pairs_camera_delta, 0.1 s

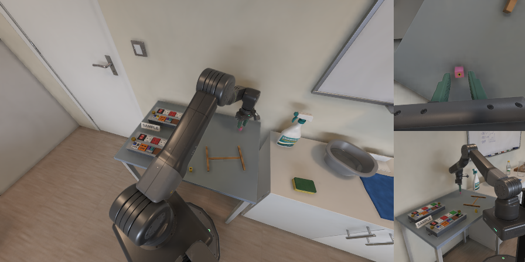R 288 -37 930, 0 65 76, -90 34 -29, 32. Base. Head -43 50. Camera 737, 0 -64 -77

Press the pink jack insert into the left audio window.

position x=+0 y=+0 z=+0 rotation rx=+0.0 ry=+0.1 rz=+0.0 | base forward=+0 left=+0 turn_left=+0.0
